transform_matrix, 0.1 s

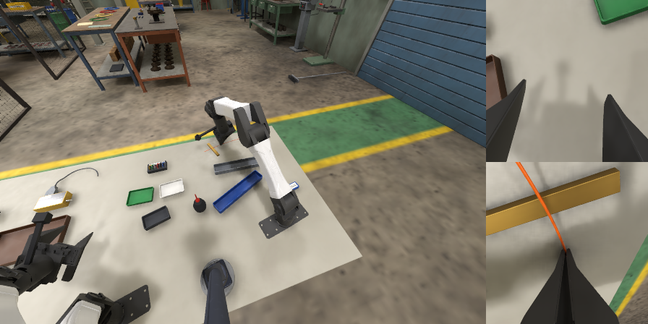R 559 -246 14, 14 -24 -96, 99 9 12, 2. L 296 330 120, 69 -15 -71, -55 -74 -38, 75. Camera -92 -37 642, 57 -31 -76, -47 -88 0
right matrix: -0.056 0.989 0.137 0.559 0.968 0.088 -0.236 -0.246 -0.246 0.119 -0.962 0.014; gripper: 0.002
left matrix: 0.469 -0.554 0.688 0.296 -0.654 -0.741 -0.152 0.330 0.594 -0.378 -0.710 0.120; gripper: 0.075

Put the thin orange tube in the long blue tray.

right matrix: -0.054 0.988 0.143 0.560 0.967 0.088 -0.239 -0.247 -0.249 0.125 -0.961 0.014; gripper: 0.000
